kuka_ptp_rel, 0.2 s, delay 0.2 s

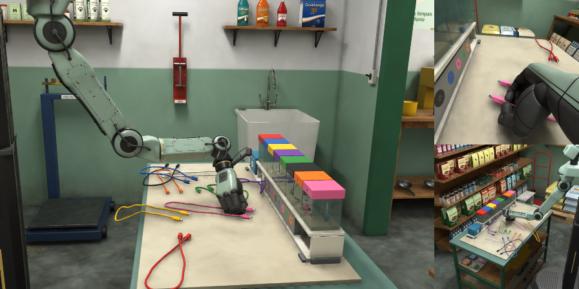R joints 2 25 64 -45 -92 136, 646 -192 9, 38 -29 -88, -62 -78 -1, 0, tips 23 45 127, 25 65 129, 8 52 87, -14 49 78. Torso joints 746. Base. Camera 31 -1440 595, 37 90 -24, 93 -37 2

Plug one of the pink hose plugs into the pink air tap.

PTP_REL {A1 -0.02, A2 0.06, A3 -0.13, A4 -0.01, A5 0.02, A6 0.05}
SET_middle({middle_x 0.0, middle_y 0.1, middle_z -2.7})
SET_ring({ring_x 0.0, ring_y 0.6, ring_z -2.9})
